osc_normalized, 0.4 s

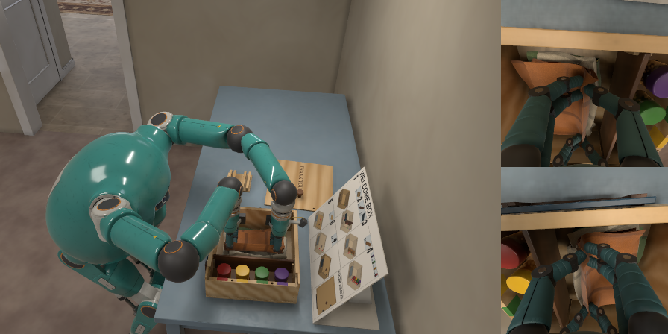R 417 -127 72, 3 -2 -100, -8 100 -2, 0, tips 0 -6 143, 12 7 145, -12 7 145. L 560 -114 73, -3 0 -100, 8 -100 0, 0, tips 0 7 142, 12 -9 144, -12 -8 144. Base. Camera 565 -968 1090, -9 77 -63, 99 14 4

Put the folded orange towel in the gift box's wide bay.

[0.000, -0.039, -0.055, 0.000, 0.000, 0.000, 1.00, 0.000, 0.000, 0.000, 0.000, 0.000, 0.000, 0.000, 0.000, 0.000, -0.001, -0.037, -0.050, 0.000, 0.000, 0.000, 1.00, 0.000, 0.000, 0.000, 0.000, 0.000, 0.000, 0.000, 0.000, 0.000, 0.000, 0.000, 0.000]
